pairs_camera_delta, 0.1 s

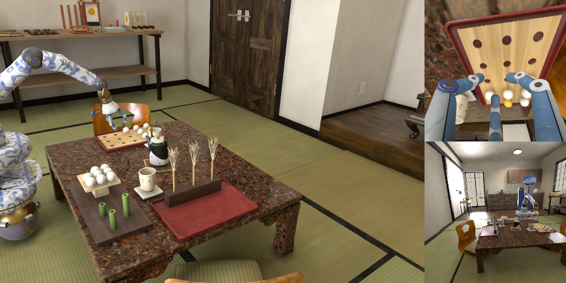R -526 -85 1827, 21 84 50, 4 -51 86, 46, tips 0 -31 147, 27 15 147, -27 16 147. Base. Camera 1099, 2 -91 -40

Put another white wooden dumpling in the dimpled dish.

position x=-1 y=-15 z=+51 rotation rx=+0.3 ry=-3.4 rz=-1.6 grip=-1 thumb thumb_x=+0 thumb_y=+0 thumb_z=+0 index index_x=+0 index_y=+0 index_z=+0 middle middle_x=+1 middle_y=-1 middle_z=+0 | base forward=+0 left=+0 turn_left=+0.0
